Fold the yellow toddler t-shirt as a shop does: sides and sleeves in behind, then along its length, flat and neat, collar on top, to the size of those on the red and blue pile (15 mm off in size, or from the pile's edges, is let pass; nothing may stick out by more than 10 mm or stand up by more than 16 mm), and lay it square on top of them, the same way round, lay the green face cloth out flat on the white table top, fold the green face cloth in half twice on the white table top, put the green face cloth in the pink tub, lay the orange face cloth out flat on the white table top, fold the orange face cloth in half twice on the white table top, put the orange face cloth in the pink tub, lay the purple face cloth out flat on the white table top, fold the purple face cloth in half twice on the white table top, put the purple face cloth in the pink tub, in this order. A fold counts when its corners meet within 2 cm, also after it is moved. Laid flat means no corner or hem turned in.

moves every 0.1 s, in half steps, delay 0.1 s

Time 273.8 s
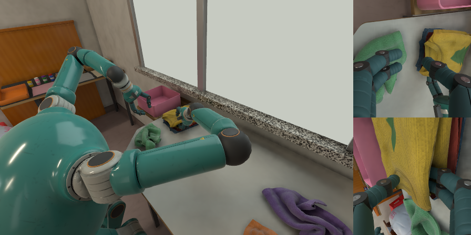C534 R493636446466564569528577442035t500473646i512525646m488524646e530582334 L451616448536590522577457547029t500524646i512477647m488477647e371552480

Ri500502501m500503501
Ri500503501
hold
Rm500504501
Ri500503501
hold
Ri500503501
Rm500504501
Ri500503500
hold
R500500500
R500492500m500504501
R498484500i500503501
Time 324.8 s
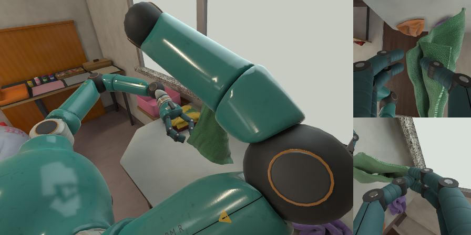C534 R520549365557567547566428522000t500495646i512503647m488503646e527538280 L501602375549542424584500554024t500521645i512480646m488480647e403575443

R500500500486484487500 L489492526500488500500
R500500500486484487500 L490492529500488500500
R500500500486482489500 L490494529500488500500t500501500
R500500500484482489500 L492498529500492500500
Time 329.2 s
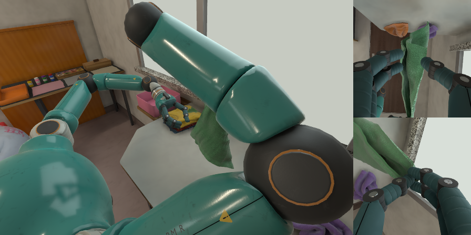C534 R520549365557567547529429564000t500495645i512502647m488503646e527538280 L498602394558542430577500564025t500522645i512479647m488479647e391575445

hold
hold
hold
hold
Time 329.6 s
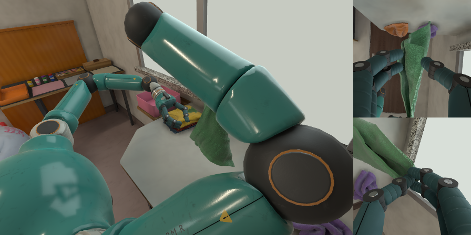C534 R520549365557567547529429564000t500495645i512502647m488503646e527538280 L498602394558542430577500564025t500522645i512479647m488479647e391575445

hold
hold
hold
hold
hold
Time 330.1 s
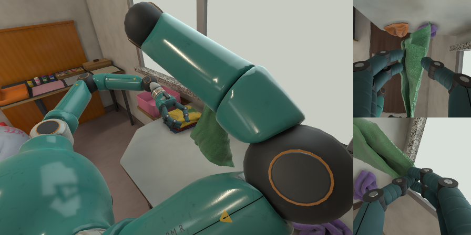C534 R520549365557567547529429564000t500495645i512502647m488503646e527538280 L498602394558542430577500564025t500522645i512479647m488479647e391575445

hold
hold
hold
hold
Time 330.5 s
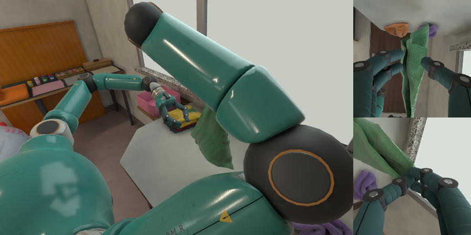C534 R520549365557567547529429564000t500495645i512502647m488503646e527538280 L498602394558542430577500564025t500522645i512479647m488479647e391575445

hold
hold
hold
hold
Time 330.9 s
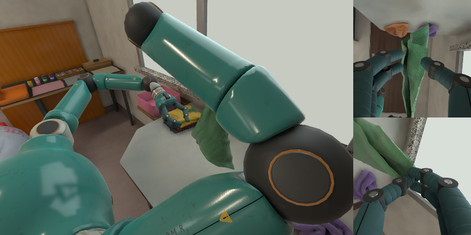C534 R520549365557567547529429564000t500495645i512502647m488503646e527538280 L498602394558542430577500564025t500522645i512479647m488479647e391575445

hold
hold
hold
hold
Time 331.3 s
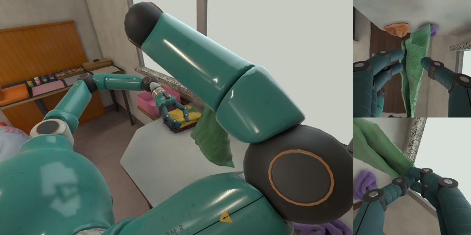C534 R520549365557567547529429564000t500495645i512502647m488503646e527538280 L498602394558542430577500564025t500522645i512479647m488479647e391575445

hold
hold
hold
L502500492500494500500
L501500484500488500500
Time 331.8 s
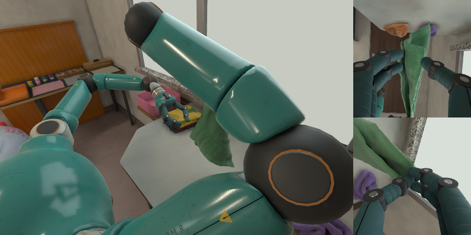C534 R520549365557567547529429564000t500495645i512502647m488503646e527538280 L498602394558542431577500564025t500522645i512479647m488479647e391575445

L502500480500484500500
L504500478500480500500
L505502476502478500500
L505500474502476500500
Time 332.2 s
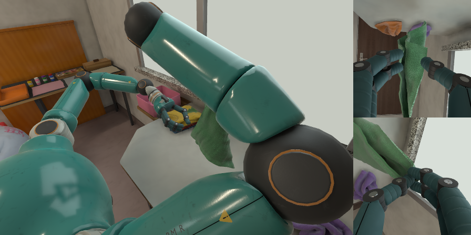C534 R520549365557567547529429564000t500495645i512502647m488503646e527538280 L499602390567543439567500574025t500522645i512479647m488479647e389572444

L505500473500476500500
L507500473500476500500t500499500m500501500
L509502477500480500500i500501500
L505500485500484500500
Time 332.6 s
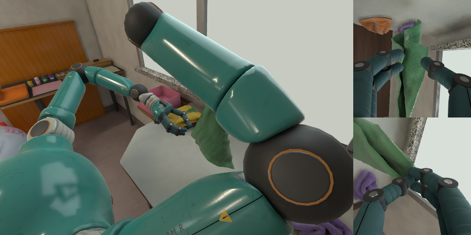C534 R520549365557567547529429564000t500495645i512502647m488503646e527538280 L501602384577542452553500585025t500521645i512479647m488479647e389562441

L500500482498490502500
L500498482498492502500e520432461
L505500493502488500500e519446465
Re497496495 L511502494502490500500e521466476
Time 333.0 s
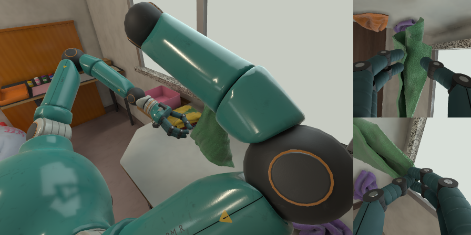C534 R520549365557567547529429564000t500495645i512502647m488503646e527538280 L502601380580542457547501588024t500521645i512480646m488480647e394545433

L513504484502494500500e525484487
L512504480
L512506480
L512504482
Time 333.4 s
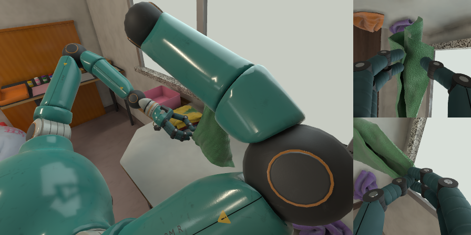C534 R520549365557567547529429564000t500495645i512502647m488503646e527538280 L504602377582542461543500590023t500521645i512480646m488480647e399540429

L509502484
L509502487e515502499
L508502489e512506502
hold
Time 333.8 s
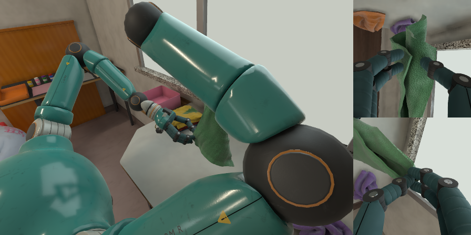C534 R520549365557567547529429564000t500495645i512502647m488503646e527538280 L507603374582542461543500590023t500521645i512480646m488480647e403539428

hold
hold
hold
hold
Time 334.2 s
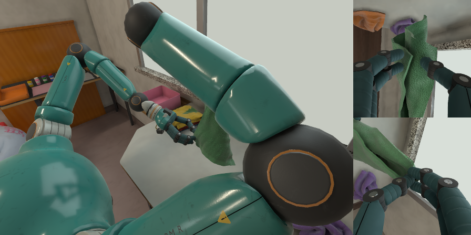C534 R520549365557567547529429564000t500495645i512502647m488503646e527538280 L507603374582542461543500590023t500521645i512480646m488480647e404539428

hold
hold
hold
hold
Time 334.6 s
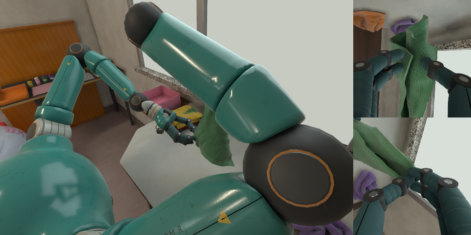C534 R520549365557567547529429564000t500495645i512502647m488503646e527538280 L507603374582542461543500590023t500521645i512480646m488480647e404539428

hold
hold
hold
Lt500498500i500502500m500503500
Lt500496499m500503499
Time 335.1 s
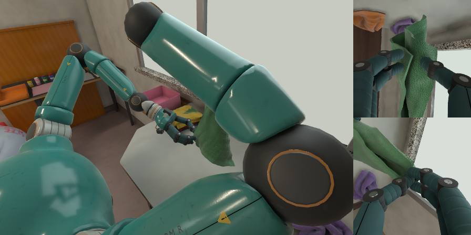C534 R520549365557567547529429564000t500495645i512502647m488503646e527538280 L507603374582542461543500590023t500521645i512480646m488480647e404539428

Lt500491497i500506498m500507498
Lt500487496i500510497m500510497
Lt500489496m500509497
Li500507498m500507498
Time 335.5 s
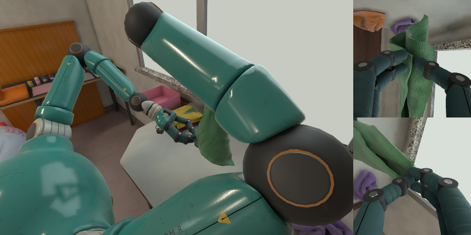C534 R520549365557567547529429564000t500495645i512502647m488503646e527538280 L507603374582542461543500590006t500510642i512487645m488488645e404539428

L502500498t500495499i500505499m500505499
Le501506504
L502500498t500498500
Lt500497500i500503500m500503500
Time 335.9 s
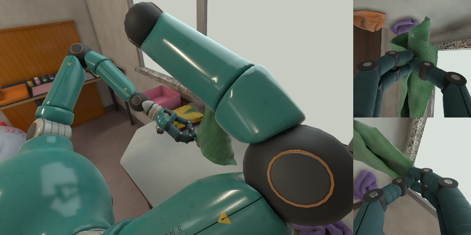C534 R520549365557567547529429564000t500495645i512502647m488503646e527538280 L507603374582542461543500590000t500504641i512493643m488493643e404540428

L502500498t500497499m500504499
Lt500497499i500504499
Lt500496499i500504499m500504499
Le499506504
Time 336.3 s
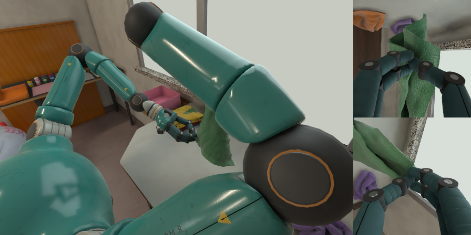C534 R520549365557567547529429564000t500495645i512502647m488503646e527538280 L508603373582542461543500590000t500504641i512494644m488495644e405540428

Lm500504499
Lt500496498i500504499m500505499
Lt500495498i500505499
hold
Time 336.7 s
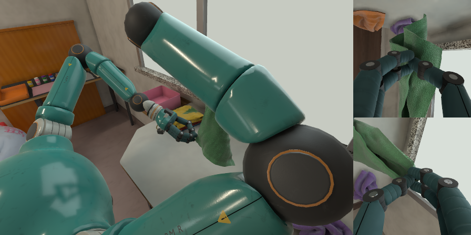C534 R520549365557567547529429564000t500495645i512502647m488503646e527538280 L508603373582542461543500590000t500503642i512495644m488496644e404541429

Lm500505498
Lt500494498i500505498
hold
Lm500506498
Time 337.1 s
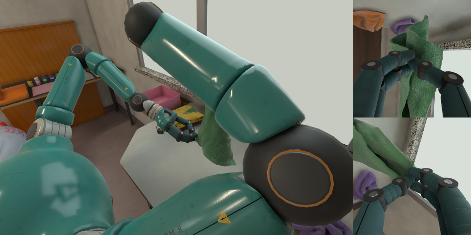C534 R520549365557567547529429564000t500495645i512502647m488503646e527538280 L508603373582542461543500590000t500503642i512496645m488496645e404541429

Lt500494497i500506498
hold
Lt500493497
hold
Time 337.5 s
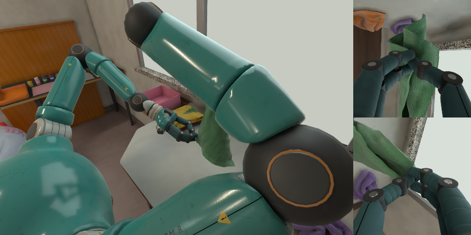C534 R520549365557567547529429564000t500495645i512502647m488503646e527538280 L508603373582542461543500590000t500503643i512496645m488496645e404541429

hold
Li500506497m500507497
hold
hold
hold
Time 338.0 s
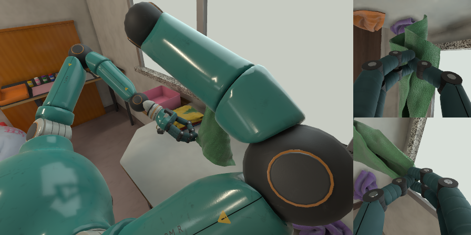C534 R520549365557567547529429564000t500495645i512502647m488503646e527538280 L508603373582542461543500590000t500503643i512496645m488496645e404541429

hold
hold
L497498505500504502500
L492496511500510502500
L489494516500516502500
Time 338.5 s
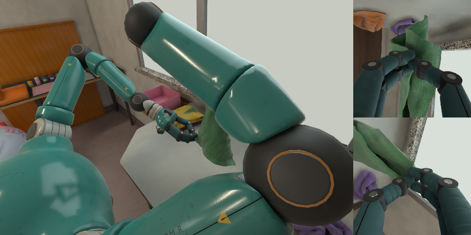C534 R520549365557567547529429564000t500495645i512502647m488503646e527538280 L507603374581543460544500590000t500503643i512496645m488496645e404541429

L486492518502518502500
L486492520502518502500
L486492518502516502500
L487494516502516502500
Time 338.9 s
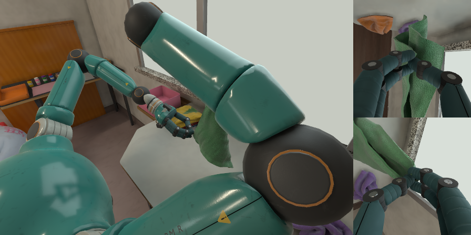C534 R520549365557567547529429564000t500495645i512502647m488503646e527538280 L504601377575544451555500584000t500503643i512496645m488496645e398547434

L489496514502514500500
L494498509
hold
hold
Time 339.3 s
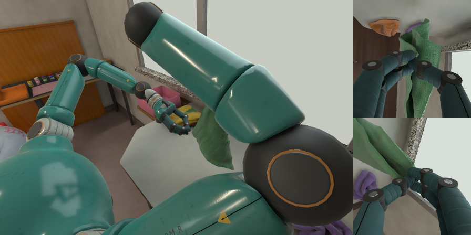C534 R520549365557567547529429564000t500495645i512502647m488503646e527538280 L502601380570546445562500578000t500503643i512496645m488496645e395551437

Lt500498499i500502499m500502499
Lt500502501i500499501m500499501
hold
hold
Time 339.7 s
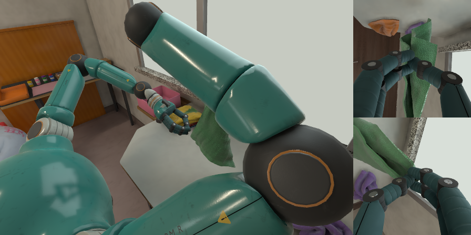C534 R520549365557567547529429564000t500495645i512502647m488503646e527538280 L502600380570545445562500578000t500504643i512495645m488496645e395551437

Li500501500m500501500
hold
hold
hold
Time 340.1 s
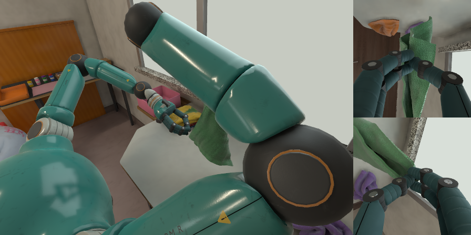C534 R520549365557567547529429564000t500495645i512502647m488503646e527538280 L502600380570545445562500579000t500505644i512495646m488495646e395551437

hold
hold
hold
Lt500499500
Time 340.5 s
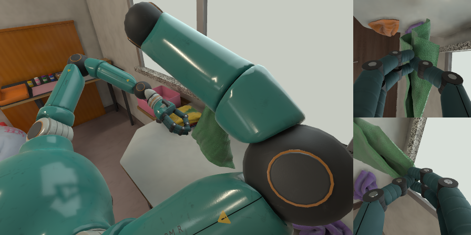C534 R520549365557567547529429564000t500495645i512502647m488503646e527538280 L502600380570545445562500579000t500505644i512495646m488495646e395551437

hold
hold
Lm500501499
hold
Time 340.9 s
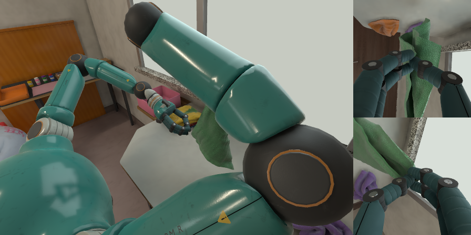C534 R520549365557567547529429564000t500495645i512502647m488503646e527538280 L502600380570545445562500579000t500504644i512495646m488495646e395551437

hold
hold
hold
hold
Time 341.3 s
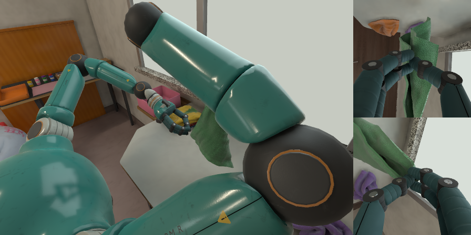C534 R520549365557567547529429564000t500495645i512502647m488503646e527538280 L502600380570545445562500579000t500504644i512495646m488495646e395551437

hold
hold
hold
hold
